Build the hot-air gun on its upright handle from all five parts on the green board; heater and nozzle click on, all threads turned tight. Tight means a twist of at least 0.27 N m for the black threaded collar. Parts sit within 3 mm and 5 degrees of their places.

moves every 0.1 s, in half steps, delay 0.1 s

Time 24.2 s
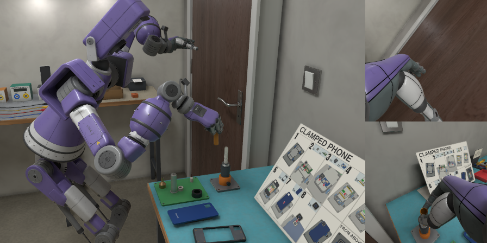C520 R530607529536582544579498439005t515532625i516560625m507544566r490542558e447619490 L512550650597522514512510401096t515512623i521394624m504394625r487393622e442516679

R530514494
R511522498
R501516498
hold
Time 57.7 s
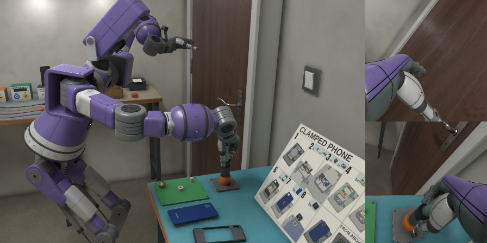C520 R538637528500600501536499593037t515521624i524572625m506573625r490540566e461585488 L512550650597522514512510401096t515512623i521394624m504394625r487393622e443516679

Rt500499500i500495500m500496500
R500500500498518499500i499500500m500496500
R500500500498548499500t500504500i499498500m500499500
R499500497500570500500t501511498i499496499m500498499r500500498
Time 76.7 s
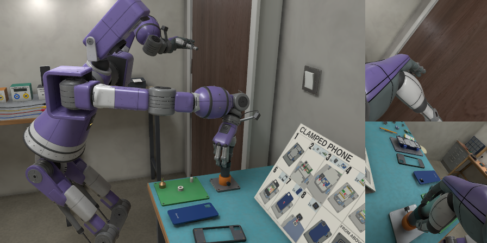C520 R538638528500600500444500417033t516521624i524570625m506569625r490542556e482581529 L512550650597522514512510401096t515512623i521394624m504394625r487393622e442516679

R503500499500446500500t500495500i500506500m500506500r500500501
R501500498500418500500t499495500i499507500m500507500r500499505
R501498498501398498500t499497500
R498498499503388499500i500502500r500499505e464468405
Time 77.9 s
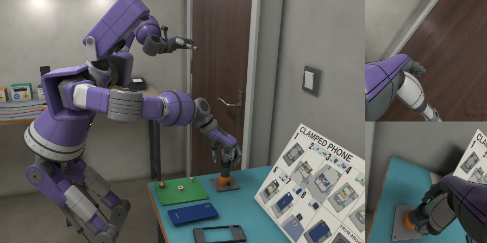C520 R538638528499600499599501490046t515516624i524577625m506577625r490540566e458571485 L512550650597522514512510401096t515512623i521394624m504394625r487393622e442516679

R503498497503420499500
R503498497502428501500
R504498500500430500500
R504500500501428498500
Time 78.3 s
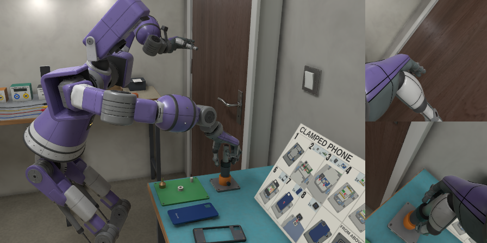C520 R538637528499600500589501546046t515516624i524577625m506577625r490540566e454571481 L512550650597522514512510401096t515512623i521394624m504394625r487393622e442516679

R502500501501424498500e515562512
R500500500500426500500t500505500i500495500m500495500
R498502499500428500500
R499500502501444498500t500505500i500495500m500495500
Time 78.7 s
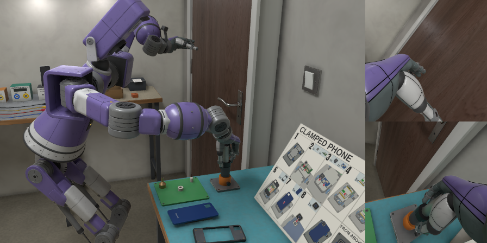C520 R538637528500600500552500585042t515518624i524575626m506575626r490540566e457581484 L512550650597522514512510401096t515512623i521394624m504394625r487393622e442516679

R499502502500472500500t500504500i500494500m500495500
Rt500504500i500495500m500495500
R501500498t500499500i500494500m500495500
R501500498500516500500t499500500i500499500m500499500
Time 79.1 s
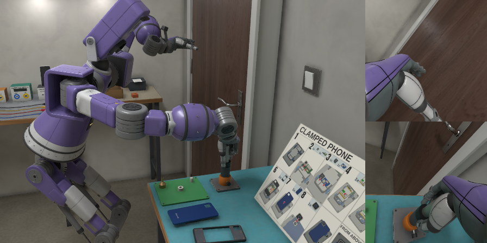C520 R538637528500600500536500593033t515522625i524569626m506570626r490540566e462584488 L512550650597522514512510401096t515512623i521394624m504394625r487393622e442516679

R501500498500544500500t500506499i499497499m500497499r500500499
R501500498498566499500t501513498i499496499m500495498r500500497
R499500497498576499500t501515497i499492498m500492497
R499500497500580500500r500500497
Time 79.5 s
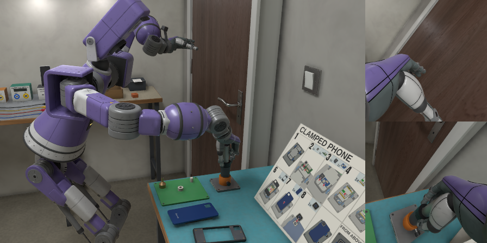C520 R538638528500600499565501576031t515523624i524569626m506569626r490540564e457582484 L512550650597522514512510401096t515512623i521394624m504394625r487393622e442516679

R500500500501580498500t501513497i498490498m500491497r500500497
R498500499500578500500
R498500499500576500500r500500497
R498502499500584500500r500501497
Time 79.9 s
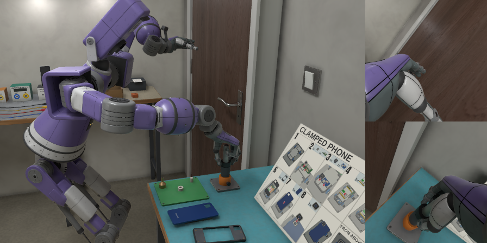C520 R538638528499600500596501529030t515524624i524569626m506570626r490540561e453577480 L512550650597522514512510401096t515512623i521394624m504394625r487393622e442516679

R498500499500598500500
R498500499500606500500
R498502499500608500500i499490497r500501498e557502558
R498500499497610501500
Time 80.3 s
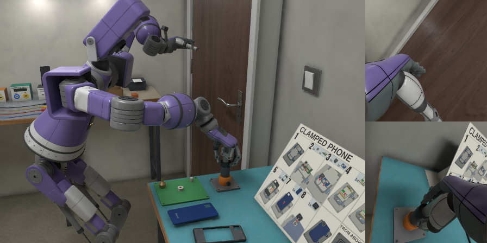C520 R538638528500600501592500460030t515524624i524568626m506569626r490541558e459577485 L512550650597522514512510401096t515512623i521394624m504394625r487393622e442516679

R498500499497612501500
R498500499499610502500t500514497r500501499e558512584
R498500499499612502500
R497500501499608502500e546508592
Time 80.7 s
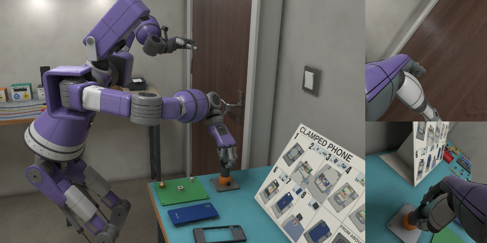C520 R538638528500600501534501406030t516523624i525567625m506568625r490542556e471578501 L512551650597522514512510401096t515512623i521394624m504394625r487393622e443516679

R497502501499608502500e541490599
R497500501497602501500e531490598
R497500501497588501500
R497500503500560500500t504515497i498493499
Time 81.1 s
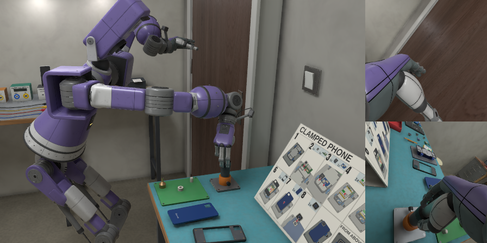C520 R538638528500600500460500408030t512523624i525567625m507568625r490543556e480578521 L512551650597522514512510401096t515512623i521394624m504394625r487393622e443516679

hold
R499500502500506500500
R500500500t507515497i498491498
Rt505514497i498492498m499494498
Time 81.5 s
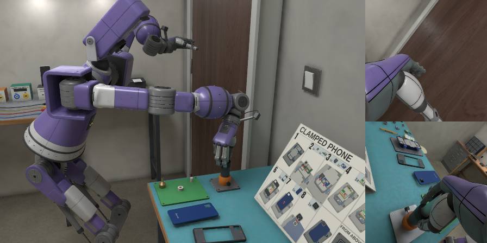C520 R538638528500600500443500418030t513523624i525568626m507568625r490543556e482580529 L512550650597522514512510401096t515512623i521394624m504394625r487393622e442516679

Rt502507499i499496499m500497499
Rt499500500i500501500m501500500
Rt499499500m501501500
R500500500500498500500t500498500i500502500m500502500
R500500500500482500500t500498500i500502500m500502500
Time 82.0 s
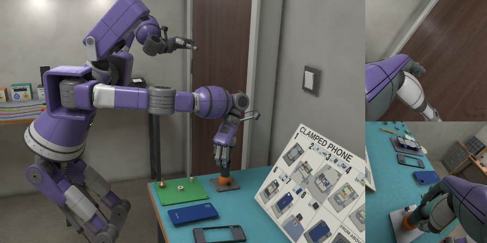C520 R538638528500600500444500417033t512521624i525569626m507569626r490543556e482580529 L512550650597522514512510401096t515512623i521394624m504394625r487393622e442516679

R500500500500456500500t500497500i500503500m500503500e491482451
R501500498500430500500t501494500i500508500m500507500r500499504
R501500498502414501500t502496500i499507500r500499505
R500500500502404501500r500499505e469468418
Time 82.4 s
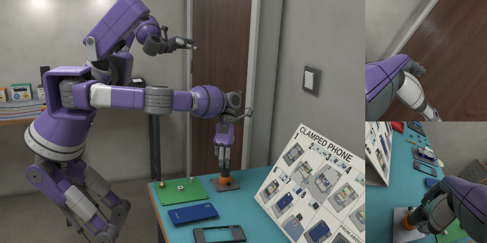C520 R538638528500600499478499402043t513517624i525575626m507574626r490542558e480577520 L512550650597522514512510401096t515512623i521394624m504394625r487393622e442516679

R499500502500402500500t502500500i499501499r500499505
R497500501500402500500r500499505
R497500501502402501500r500499504
R500498500502400501500e448486422
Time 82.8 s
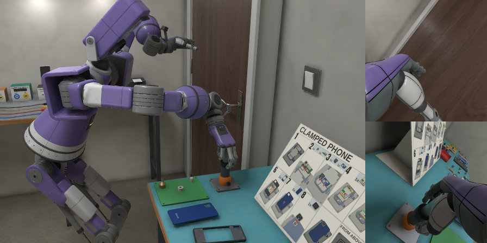C520 R538638528500600499548500412046t515516624i524577625m507577626r490541564e473572503 L512550650597522514512510401096t515512623i521394624m504394625r487393622e442516679

R500500500502400501500t500501500m500499500
R500500500501410498500t500505500i500496500m500495500e450494440
R500500500501422498500
R500500500502450501500t500505500i500496500m500494500
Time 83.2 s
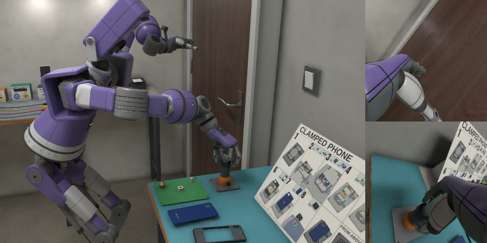C520 R538638528500600499593499463041t515519624i524576625m507574626r490540566e462570489 L512550650597522514512510401096t515512623i521394624m504394625r487393622e442516679

R500500500502478501500t500504500i500496500m500494500
Rt500504500i500496500m500494500
Rt500504500i500496500m500500499
R500500500500502500500t500500499i500496500
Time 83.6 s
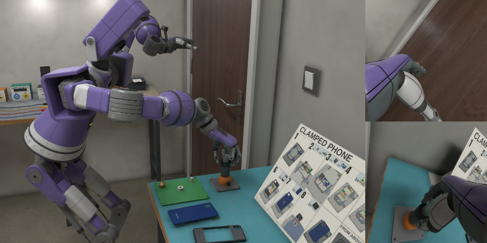C520 R538638528500600500598500478033t515523625i524571625m507570626r490540566e458571485 L512550650597522514512510401096t515512623i521394624m504394625r487393622e442516679

Rt501509498m499493498
R500500500500502500500t502523493i499490497m499485495r500500497
Rt503530490i498486496m499483494
R500500500500512500500r500500497
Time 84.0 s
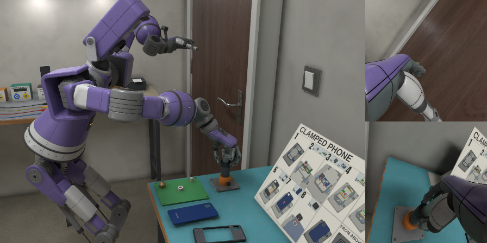C520 R538638528500600500597500477029t515525624i524569625m506569625r490540564e459571485 L512550650597522514512510401096t515512623i521394624m504394625r487393622e442516679

R500500500500524500500r500500497
R500500500500534500500t504532488i498485496m500482493
R500500500500538500500t505536486i498483495m500480493r500500497e521496523
R500500500500538500500t506539483i497481494m499478491r500501497
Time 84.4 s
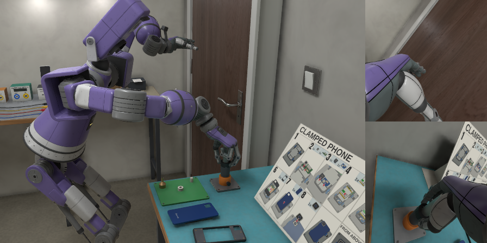C520 R538638528500600500591500459029t513525624i524569625m507569625r490540561e461571487 L512550650597522514512510401096t515512623i521394624m504394625r487393622e442516679

R498500499500536500500i497482494
R498500499499526502500t509539482r500501497
Rt509539483
R499500497500504500500
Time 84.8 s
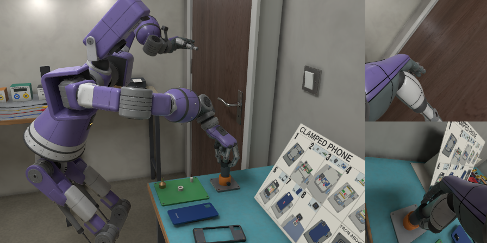C520 R538638528500600500581500441028t511526624i525568625m506569626r490542557e465571492 L512550650597522514512510401096t515512623i521394624m504394625r487393622e442516679

Rt510539483r500501499
Rt510538484m499479491
Rt505519495i498492498m500489497
Rt499500500i500500501m500500501r500499500
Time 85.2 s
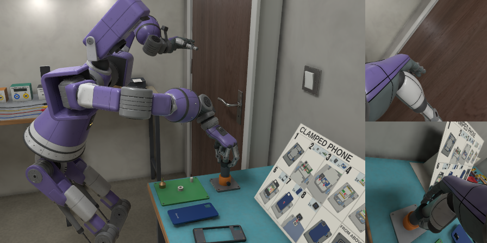C520 R538638528500600500580500441028t512526624i525568625m506569626r490543556e465571492 L512550650597522514512510401096t515512623i521394624m504394625r487393622e442516679

Rt499499500i500501500m500501500
Rt500499500i500501500m500501500
Rt500499499i500502499m500502499
Rt500497499i500503499m500503499
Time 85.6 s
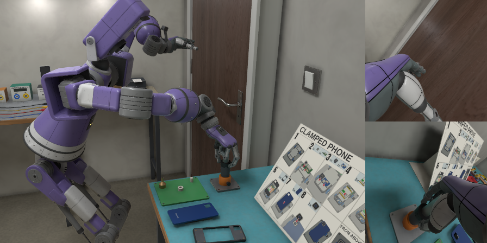C520 R538638528500600500580500440033t512523624i525571625m506571626r490542556e465571492 L512550650597522514512510401096t515512623i521394624m504394625r487393622e442516679

Rt502490500i499510500m500508499r500499504
Ri499511501r500499505
Rt503494501i499506501m500504500r500499506
Ri499500500r500499506
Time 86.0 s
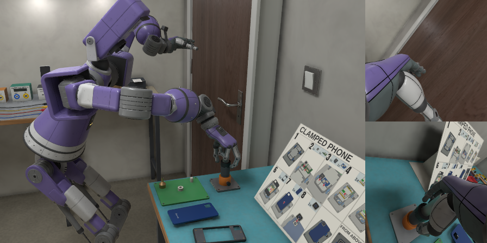C520 R538638528500600500580500440050t513515624i524581626m506579625r490540560e465571492 L512550650597522514512510401096t515512623i521394624m504394625r487393622e442516679

Rt501501500r500500505
R500498500i500498500
hold
Rt500499500i500501500m500501500
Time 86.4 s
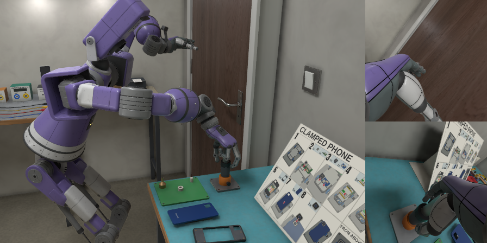C520 R538638528500600500580500440049t515515624i524579625m506579625r490540566e465571492 L512550650597522514512510401096t515512623i521394624m504394625r487393622e442516679

R500488500t500494500i500506500m500507500
R500470500t500493500i500507500
R500454500i500505500
R500448500e496470499
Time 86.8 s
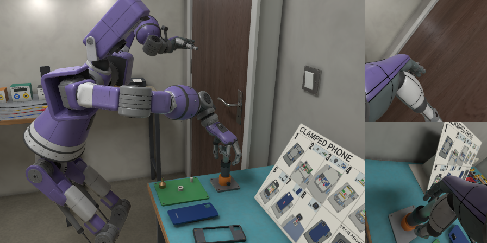C520 R538633528500600500580500440060t514510624i524585626m506585625r490540566e464569492 L512550650597522514512510401096t515512623i521394624m504394625r487393622e442516679

R500442500e494468500
R500442500e494472500
R500446500e497474503
R500452500
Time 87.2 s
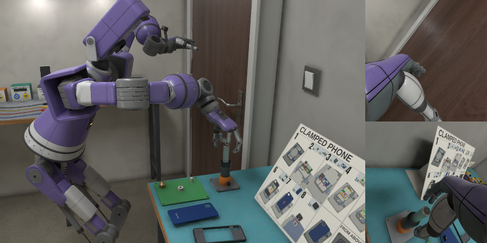C520 R538621528500600500580500440062t514508624i524585626m506585625r490540566e463564491 L512550650597522514512510401096t515512623i521394624m504394625r487393622e442516679

R500466500
hold
hold
hold
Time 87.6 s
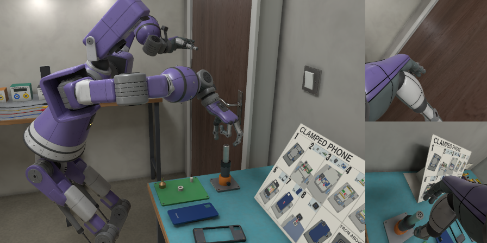C520 R538616528500600500580500440062t514508624i524585626m506585625r490540566e462560491 L512550650597522514512510401096t515512623i521394624m504394625r487393622e442516679

hold
Rt501497501i499504501m500494498
Rt500491501i496511501m499475487
Rt500485500i494516499m499463469
Rt500484498i493515497m500467455
Rt500488498m501483464
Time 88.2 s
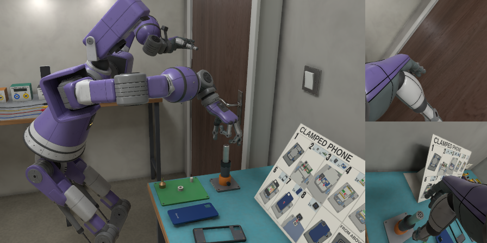C520 R538616528500600500580500440064t515499625i520596626m505561612r490540566e462560491 L512550650597522514512510401096t515512623i521394624m504394625r487393622e442516679

hold
Rm500499494
Rm500499497
hold
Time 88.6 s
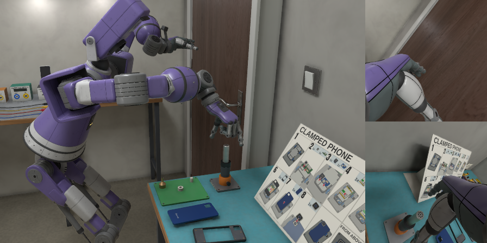C520 R538616528500600500580500440072t515488623i515605624m506544576r490540566e462560491 L512550650597522514512510401096t515512623i521394624m504394625r487393622e442516679

Rm500500499
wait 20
R492486488
R479478477t501503501i500491502
R454490470508496497500t500508502i499485502
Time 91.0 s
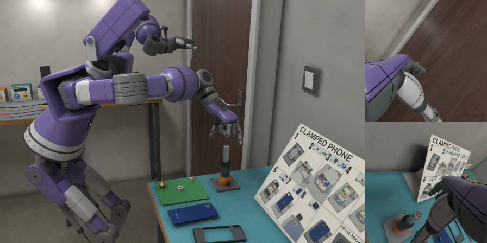C520 R537614527500600500580500440072t515487623i515605624m506544574r490540566e462560491 L512550650597522514512510401096t515512623i521394624m504394625r487393622e442516679

R432514472516494491500t500511501i499483501
R414532474524492488500t500512501i500488500e405528419
R406542477527490487500t500511500i500489500
R403548480527488485500t500511500i500495500
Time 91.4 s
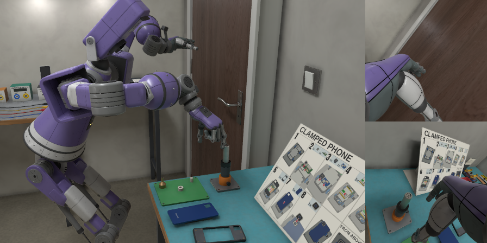C520 R522617521507599513583501444050t515500625i515586625m506544574r490540566e448563478 L512550650597522514512510401096t515512623i521394624m504394625r487393622e442516679

R402550482529488485500t500511500i500495500
R405548481529488485500t500510500i500495500
R405548481529488485500t500502500i500494500
R403550480529488485500t501515498i502481497m500500498r500500498
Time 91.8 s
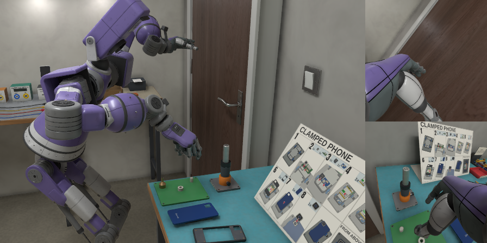C520 R502628518516593533588502452034t515512625i515579625m506544574r490540566e420574465 L512550650597522514512510401096t515512623i521394624m504394625r487393622e442516679

R405550481527490487500t500501500i500499500m501500500r500500501
R409550480527490487500i500502500m500500501r500500501e355518520
R418550484524490488500t500496500i499509501e379514526
R449550493516494491500
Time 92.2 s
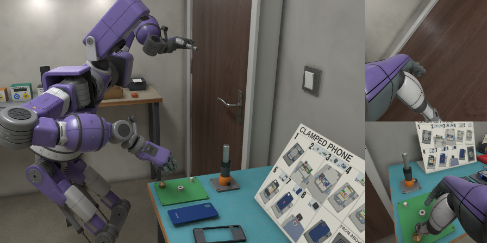C520 R483638515522583552591501459029t515515625i515575625m506543574r490540566e388580465 L512550650597522514512510401096t515512623i521394624m504394625r487393622e442516679

R478548502508498497500t500501500
R497530503
hold
R500500500500500500500
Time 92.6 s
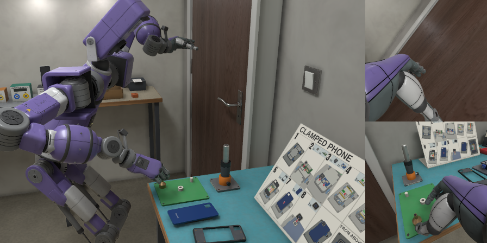C520 R478645515524579557592500461030t515516624i515577625m506543575r490540566e380582467 L512550650597522514512510401096t515512623i521394624m504394625r487393622e442516679

hold
R501502503t500503500i500498500
R505510508t500509500i500492500
R507520515t500512500i500489500e529500492
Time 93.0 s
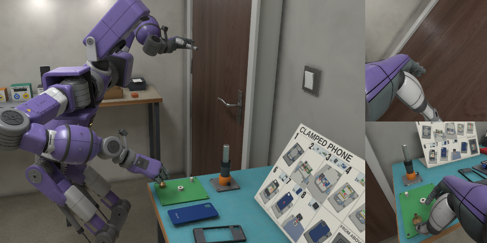C520 R478646516524579557592500461028t515517625i515576625m506543575r490540566e380582467 L512550650597522514512510401096t515512623i521394624m504394625r487393622e442516679

R507524520t500501500i500497500e536498490
R507524520t500505499i500495499m500500498r500500498e538498491
R509518516t500501500i500498500m500500499r500500499
R506514513t500504500i500496500m501500500r500499500
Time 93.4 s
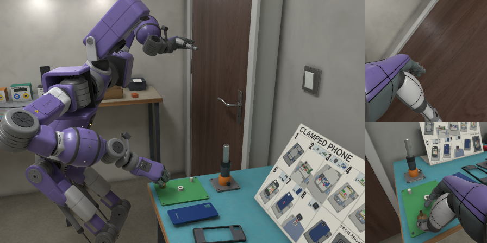C520 R480650520524579556592500461016t515525624i515568625m506544574r490540565e387582465 L512550650597522514512510401096t515512623i521394624m504394625r487393622e442516679

R503508508t500503500m500500501r500500501
hold
R500500500t500507499i500494499m500500498r500501498
Rt500504500i500496500m500500501r499500500
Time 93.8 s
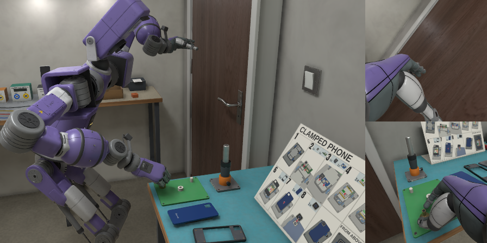C520 R480652521524579556592500461011t515528624i515566625m506543574r490540566e391582464 L512550650597522514512510401096t515512623i521394624m504394625r487393622e443516679

Rt500503500m500500501r500500501
Rt500502501i500498501r500500501
Rt500503500i500497500
Rt500504500i501496500
Rt500505500i501495500
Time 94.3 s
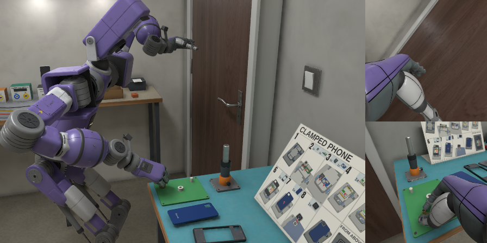C520 R480652521524579556592500461004t515533625i516561626m506543575r490540566e391582464 L512550650597522514512510401096t515512623i521394624m504394625r487393622e442516679

Ri500496500
Rt500504500i500495500
Rt500502499i500498499
Rt500506498i501494498m500500498r500500499
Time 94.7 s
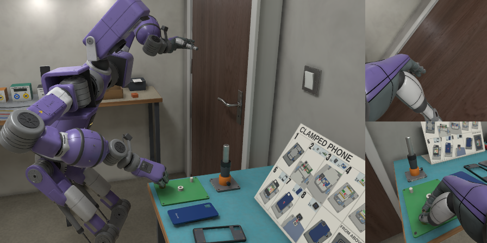C520 R480652521524579556592500461000t515537625i516557626m506543575r490541566e391582465 L512550650597522514512510401096t515512623i521394624m504394625r487393622e442516679

Rt500509497i501492497m500500497r500500497
hold
Ri501492497m500500497r500500497
Rm500500497r500500497
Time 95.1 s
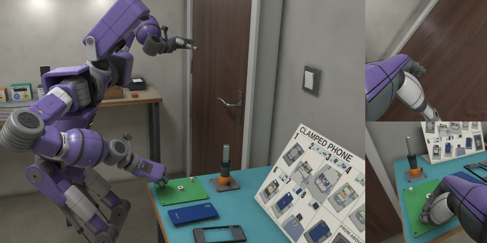C520 R480652521524579556592500461000t515538624i516556625m506543572r490541564e391582464 L512550650597522514512510401096t515512623i521394624m504394625r487393622e442516679

Rm500500497
R500498500t501509497m500500497r500500497
R500488500
R502472501m500500497r500501497
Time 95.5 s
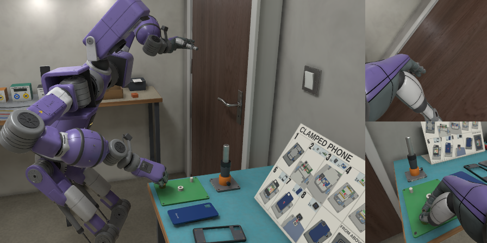C520 R480652521524579556592500461000t515538624i516556625m506544569r490541560e391582465 L512550650597522514512510401096t515512623i521394624m504394625r487393622e442516679

R516452502
R533434504m500500497r500501498
R557428507500502500500
R576432510500504500500m500500497r500501498
